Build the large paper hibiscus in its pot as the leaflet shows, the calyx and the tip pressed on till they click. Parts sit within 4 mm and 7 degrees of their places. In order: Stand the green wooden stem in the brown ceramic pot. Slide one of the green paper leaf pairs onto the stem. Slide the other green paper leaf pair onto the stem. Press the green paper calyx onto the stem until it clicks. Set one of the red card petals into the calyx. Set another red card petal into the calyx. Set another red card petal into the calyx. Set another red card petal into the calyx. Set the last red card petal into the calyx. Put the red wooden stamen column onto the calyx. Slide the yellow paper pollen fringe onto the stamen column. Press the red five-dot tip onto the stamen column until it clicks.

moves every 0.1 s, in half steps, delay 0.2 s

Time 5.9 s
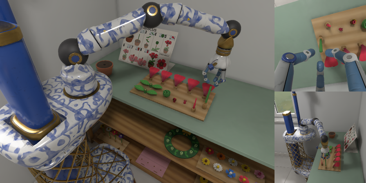C538 R595622427500600500474500597029t500477647i519511646m481511646e514547432

R499548503502498499500e502520512
R498552501
R500554500499500498500
R500554500
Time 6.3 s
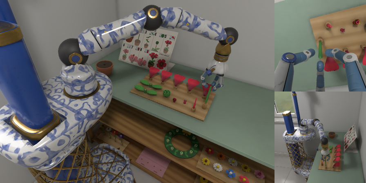C538 R594632428500600500473500596029t500477647i519511646m481511646e515551434

R500546500
R500536500
R500522500
hold
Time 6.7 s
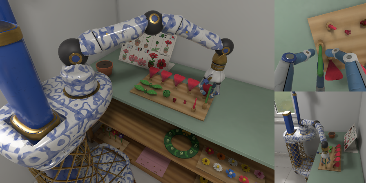C538 R594642428500600500474500596029t500477647i519511646m481511646e516556434

hold
Rt500503500i498499500m502499500
Rt500506500i496498500m504498500
hold
Rt500506500i496497500m504497500
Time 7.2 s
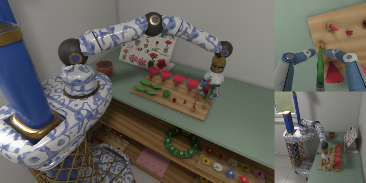C538 R594643428500600500473500596027t500479647i518511646m482511646e516556434

Rt500505500i496497500m504497500
Rt500505500i496497500m504497500
Rt500506500i496498500m504498500
Rt500506500i496498500m504498500
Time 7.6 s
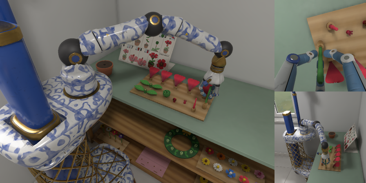C538 R594643428501600500473500596014t500486647i514508646m486508647e516556434

Rt500506500i496498500m504498500
Rt500501499i499499499m501499499
Rt500504497i495497497m505497497
hold
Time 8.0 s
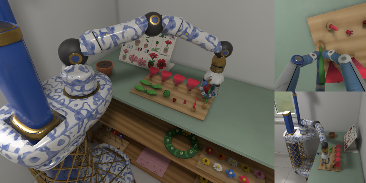C538 R594643428501600500474500596007t500491647i511507647m489507647e516556434

R500498500
R500494500
R500488500
R500480500
R500474500
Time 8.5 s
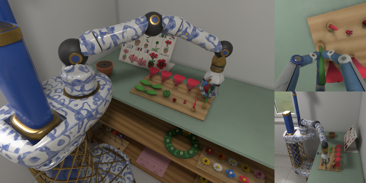C538 R594643428501600500473500596006t500491646i510506646m490506646e516556434

R500466500
R500460500
R497464499
R500470500
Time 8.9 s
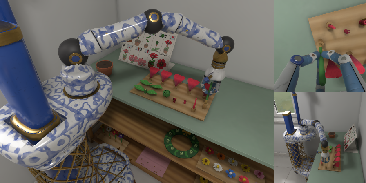C538 R594637428501600500474500596006t500491646i510506646m490506646e516553434

R500482500
hold
hold
hold
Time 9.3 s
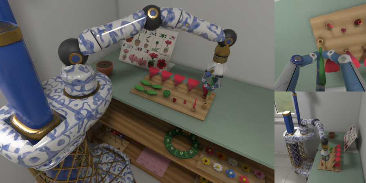C538 R594631428501600500473500596006t500491646i510506646m490506646e515550434

hold
R483496511500498500500
R464492524500496500500
R442492539500494500500e458450548
R424494547501492502500e446444556
R413494554501490502500
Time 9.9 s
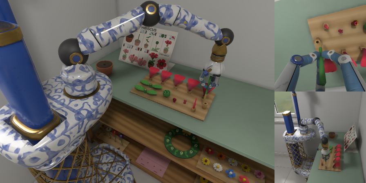C538 R589630431501600500472500596006t500491646i510506646m490506646e509542440

R408494558499488503500
R403494560499488503500
R403494561501488502500e428450537
R405494559501488502500
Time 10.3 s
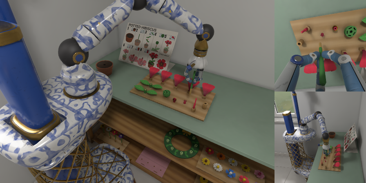C538 R570629443501600501464500593006t500491646i510506646m490506646e494528450

R405496561499490503500
R407496560499490503500
R406494558499488503500e432468517
R405494559501488502500e430470513
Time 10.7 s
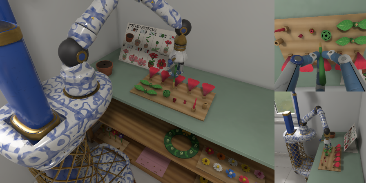C538 R548628456500600501456499590006t500491646i510506646m490506646e478519455

R405494561501488502500e433472508
R406494558499490503500e436476505
R406496558499490503500e439478501
R407496560501488502500e441482501
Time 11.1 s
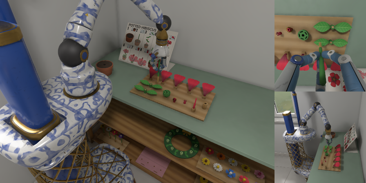C538 R527627470500600501449499586006t500491646i510506646m490506646e463512457

R406496558501488502500e441484501
R406494558501488502500e444486497
R406494558501488502500e445490497
R407496560501490502500
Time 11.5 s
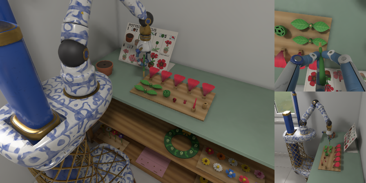C538 R509626481500600501442499582006t500491646i510506646m490506646e452509457

R407496560501490502500
R408494558501488502500t500503499i495497497m505497497
R406494558501488502500
R407496560501490502500e451506505
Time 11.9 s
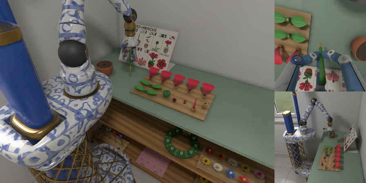C538 R485625496499600502435498576006t500491646i510506646m490506646e438507456

R407496560501490502500e450510508
R407496560501488502500e455510506
R410496557503488501500e460512506
R415498553503490501500
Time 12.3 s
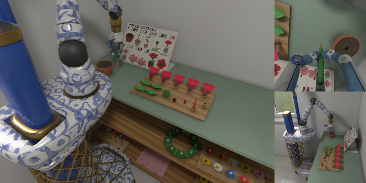C538 R464624509499600502429498570006t500491647i510506646m490506646e427509458

R426502547500492500500
R447504535500494500500
R463504522501496502500
R483500511
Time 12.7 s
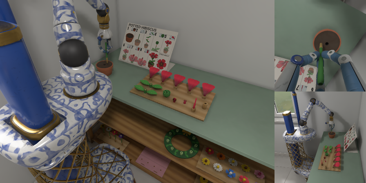C538 R448623519499600502424498565006t500491647i510506646m490506646e421512459

hold
R500500500
hold
R500502500
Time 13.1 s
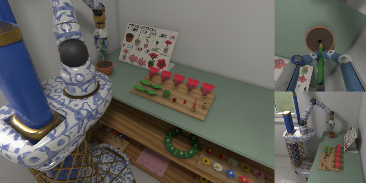C538 R443624523498600502423497564006t500491647i510506646m490506646e419513460

R500514500498498494500
R500524500495498491500
R501524502
R500520500
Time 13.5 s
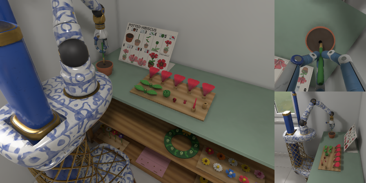C538 R443627523501600500422501563006t500491647i510506646m490506646e418515462

R500518500500500500500
R500522500
R500530500
R502532499e493518515
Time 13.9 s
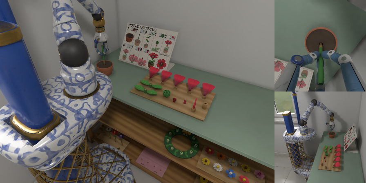C538 R443632523502600499422502563006t500491647i510506646m490506646e418518465

R500532500e493518515
R500530500
R500516500
hold
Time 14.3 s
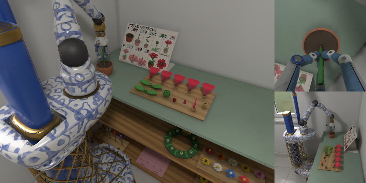C538 R443638523502600499422502563006t500491647i510506646m490506646e417521468

hold
R502502499
Ri497498499m503499499
Rt500501500i499499500m501500500
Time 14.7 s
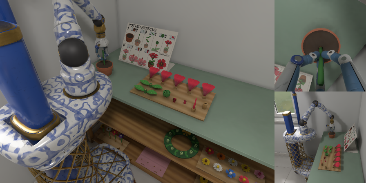C538 R443640523502600499422502563006t500491647i510506646m490506646e417522468

Rt500499500i501500500m499500500
Rt500498500i501501500m499500500
R500500500t500498500i502501500m498501500
Rt500497500i502502500m498501500
Rt500493500i505503500m495503500
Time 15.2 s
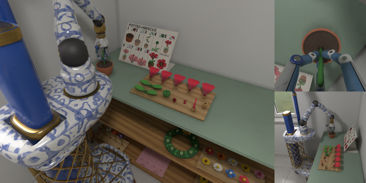C538 R443640523502600499422502563009t500489647i512507646m488507646e417522469

Rt500490499i507504500m493504500
Ri505503500m495503500
hold
R500498500t500499500
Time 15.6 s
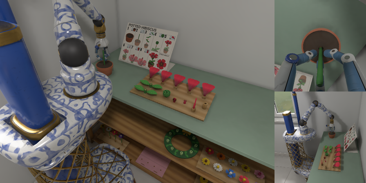C538 R443640523502600499422502563024t500480646i518510646m482510646e417522468

R500488500
R500476500
R499458498
R499444498
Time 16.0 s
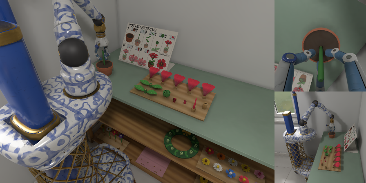C538 R443637523502600499422502563026t500479646i518511646m482510646e417520467

R500434500
R501432502
R500442500e495480476
R500460500e494490485
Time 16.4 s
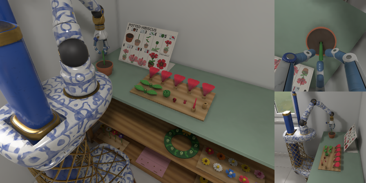C538 R443623523502600500422501563026t500479646i518511646m482510646e418513461

R500480500e499496492
Re501500497
hold
hold
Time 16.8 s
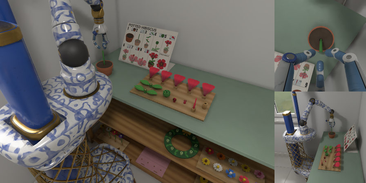C538 R443618523502600499422502563026t500479646i518511646m482510646e417512458

R515498490500502500500t500497500i503502500m497502500
R535500479500504500500t500493500i506503500m494504500
R554512467500508500500
R566526459500510500500
R574536453500510500500
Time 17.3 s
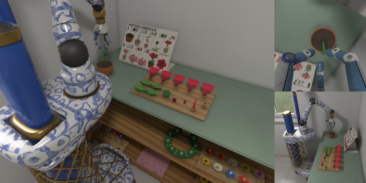C538 R448618519502600500424501565035t500474646i522513646m478513646e421510457

R581538449500512500500e533502515
R583540448500512500500
R584540450500512500500
R584540450500512500500
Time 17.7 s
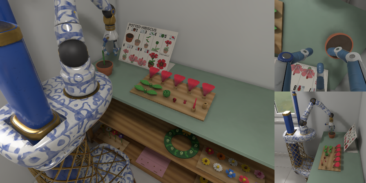C538 R463625510501600499429501570040t500472646i524514646m476514646e426510459

R583538448499512498500
R583538448501512497500e552518519
R583540448502512499500
R583540448500514500500
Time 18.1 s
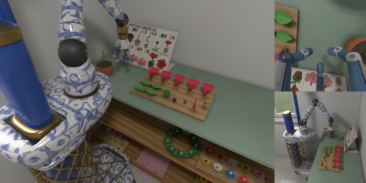C538 R482634499501600499436501577040t500472646i524514646m476514646e438512463

R584538450500514500500
R584538450500512500500
R581538449500512500500e569530507
R574534453501510497500e561530503
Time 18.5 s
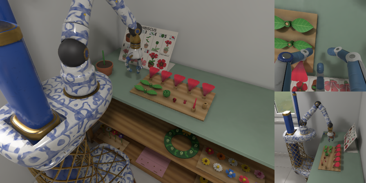C538 R503644486500600500445500583040t500472646i524514646m476514646e458519467

R565530461501508497500
R547522472500508500500
R533514479500506500500
R515506490
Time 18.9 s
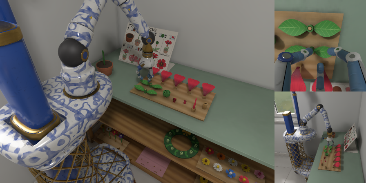C538 R517651477500600500450500587040t500472646i524514646m476514646e468524467

R503502497
hold
hold
R500514500
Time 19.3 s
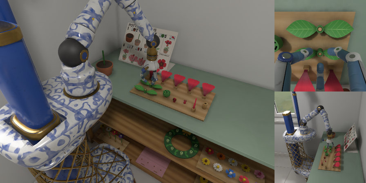C538 R522653474500600500453500588040t500472646i524514646m476514646e472526467

R501530497
R501534497501500497500
R499530498
R500516500500500500500
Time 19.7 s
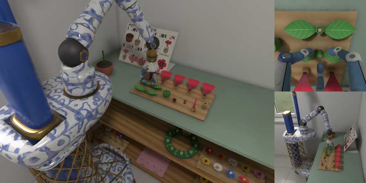C538 R522658474500600500453500588040t500472646i524514646m476514646e475529467

hold
R500500500
Rt500502500i498499500m502499500
Rt500505500i496498500m504498500
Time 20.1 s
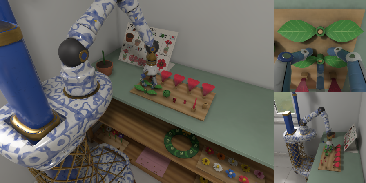C538 R522661474501600500453500588040t500472646i524514646m476514646e476530468

hold
Rt500505500i496498500m504498500
Rt500505500i496498500m499500500
Rt500505500i496498500
Rt500505500i496498500
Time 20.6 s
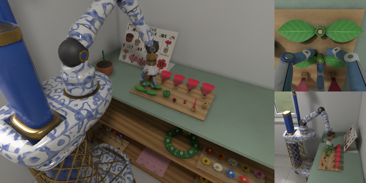C538 R522661474501600500453500588033t500477646i521512646m478513647e476530468

Rt500505500i496498500
Rt500505500i496498500
Rt500505500i496498500
Rt500505500i496498500
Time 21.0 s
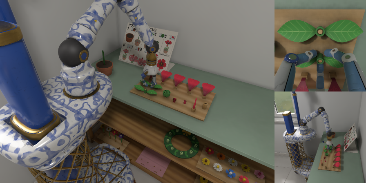C538 R522661474501600500453500588026t500483646i517509647m477513647e476530468

Rt500505500i496498500
Rt500505500i495498500
Rt500505500i495498500
Rt500505500i495497500
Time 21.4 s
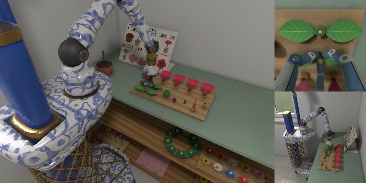C538 R522661474501600500453500588018t500490647i512507647m477513647e476530468

Ri495497500
Rt500500499i495497500
Rt500504498i496497497m504498499
Ri496497496m505497498
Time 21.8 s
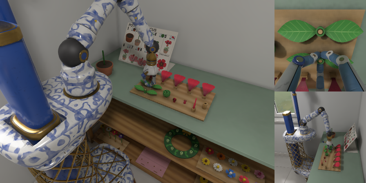C538 R522661474501600500453500588012t500493647i507505648m476513647e476530468

R500494500t500505498
R500488500
R500478500
R500468500i497499499m505497499e480482499
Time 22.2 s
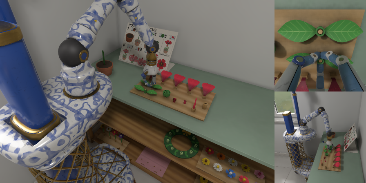C538 R522660474501600500453500588010t500494647i506503646m478513646e476529467

R498462501
R498466501i497500499
R500478500
hold
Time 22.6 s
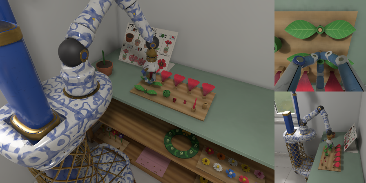C538 R522653474501600500453500588009t500495646i506503646m477513647e472525466

hold
hold
R486492507500498500500
R466482519498496501500
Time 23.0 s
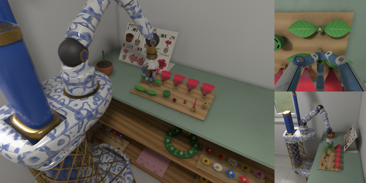C538 R522651474501600500453500588010t500495646i506504646m477513647e471524466

R447472530498494501500
R433466538498490501500
R423460546497490503500e425474500
R417456548497490503500e421476499
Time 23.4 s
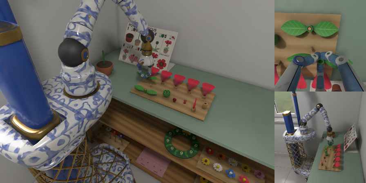C538 R511645480501600499448501586009t500495646i506504646m477513647e461519466

R416456548497488503500
R416456548497488503500i497500499m506496498
R418456550497490503500m506496497
R416456550497490503500
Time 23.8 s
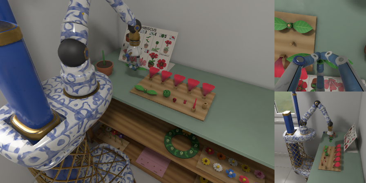C538 R495637490499600497442502581009t500495646i506504646m477513647e448515465

R416458548497490503500e442488483
R416456548497488503500e445490484
R416456550497488503500e453492483
R418458550499490503500e462494484
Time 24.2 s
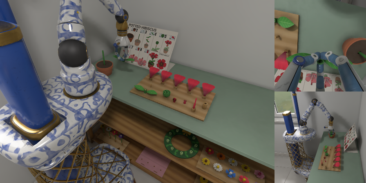C538 R473626502498600495435503576009t500495646i506504646m478513646e432510460

R416458550499490503500e465496487
R417460548497490503500e467500493
R423464546497490503500e473504497
R434470540499490503500e478506499
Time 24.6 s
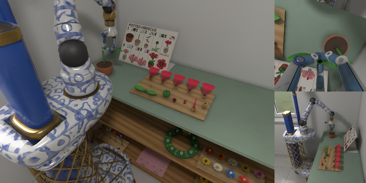C538 R454616513498600493429503570009t500495646i506504646m477513646e424509457

R451478529499492503500
R468484518499496503500
R485492510
hold
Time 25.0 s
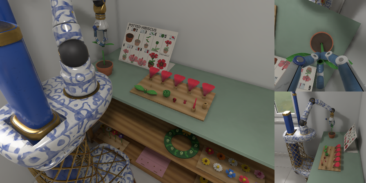C538 R443611520497600492425503566009t500495646i506504646m477513646e420510457

hold
hold
R501516497503500501500
R501530497507500502500
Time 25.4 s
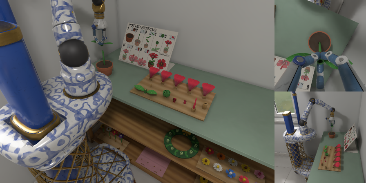C538 R442611520496600492425503566009t500495646i506504646m477513646e420511457

R501534497507500502500
R501530497504498500500
R500522500504500500500
R500518500
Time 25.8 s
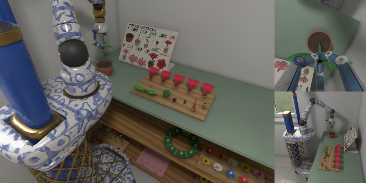C538 R442618520495600496425499566009t500495646i506504646m477513646e420511458

R502518499
R500524500
R498530501
R498538501e492518520
